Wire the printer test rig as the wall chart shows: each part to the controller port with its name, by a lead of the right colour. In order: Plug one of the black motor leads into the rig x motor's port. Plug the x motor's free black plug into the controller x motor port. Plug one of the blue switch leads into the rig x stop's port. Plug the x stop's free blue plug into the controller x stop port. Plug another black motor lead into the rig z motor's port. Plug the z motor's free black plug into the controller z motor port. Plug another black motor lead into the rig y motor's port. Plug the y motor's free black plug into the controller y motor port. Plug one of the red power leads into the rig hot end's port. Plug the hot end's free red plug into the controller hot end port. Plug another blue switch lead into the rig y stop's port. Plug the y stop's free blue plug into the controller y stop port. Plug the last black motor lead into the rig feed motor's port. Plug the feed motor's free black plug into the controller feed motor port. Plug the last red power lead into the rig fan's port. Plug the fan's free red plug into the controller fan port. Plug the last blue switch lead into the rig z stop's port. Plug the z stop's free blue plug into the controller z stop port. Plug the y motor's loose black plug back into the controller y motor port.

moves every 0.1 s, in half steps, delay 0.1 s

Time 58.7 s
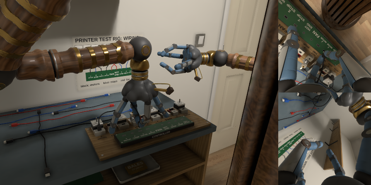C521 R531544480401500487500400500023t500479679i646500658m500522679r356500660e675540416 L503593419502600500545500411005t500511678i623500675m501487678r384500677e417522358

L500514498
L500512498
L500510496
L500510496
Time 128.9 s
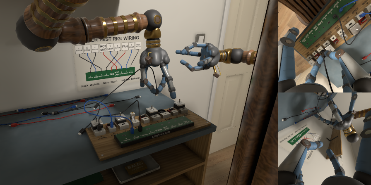C521 R558544494401500486500400500023t500479679i646500657m500521679r354500657e685530417 L521572451507600493412502452007t500512679i616500677m500485679r384500677e431507396

L498568496502502502500
L498550496
L500530496
L500512498
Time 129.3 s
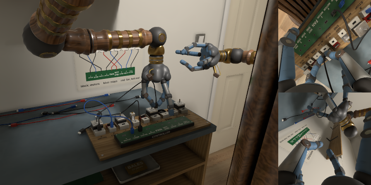C521 R558544494401500486500400500023t500479679i646500657m500521679r354500657e685530417 L521588450502600493411499455007t500512679i616500677m500485679r384500677e434512395

hold
hold
hold
hold
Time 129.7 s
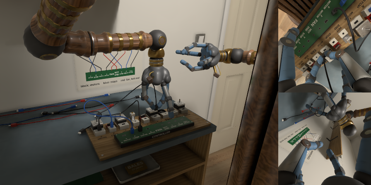C521 R558544494401500486500400500023t500479679i646500657m500521679r354500657e685530417 L521589450502600493411499455007t500512679i616500677m500485679r384500677e434512395

hold
R498498496
hold
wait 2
L498508498
